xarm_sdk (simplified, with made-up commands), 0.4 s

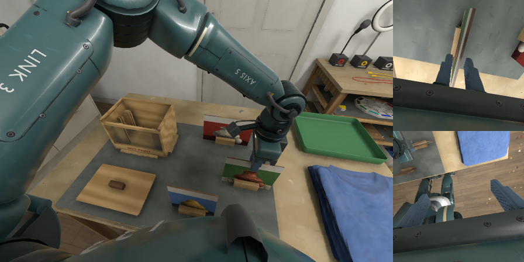R 284 -304 514, 0 0 -100, 0 -100 0, 110. L 395 -88 142, 0 0 -100, 100 0 0, 22. Base. Head 13 45. Camera 109 18 522, 69 16 -70, 22 -98 0
right.set_servo_cartesian([284.2, -304.1, 513.9, -180.0, 0.0, 0.0])
right.set_gripper_position(850)
left.set_servo_cartesian([394.6, -87.9, 142.3, -179.9, -0.2, 90.0])
left.set_gripper_position(173)
base.move(0.0, 0.0, 0.0)
head.move(12.6, 44.7)

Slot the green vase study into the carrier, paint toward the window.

right.set_servo_cartesian([284.3, -304.0, 513.8, -180.0, 0.0, 0.0])
left.set_servo_cartesian([394.6, -87.9, 137.3, -180.0, -0.1, 89.9])
head.move(12.5, 44.7)
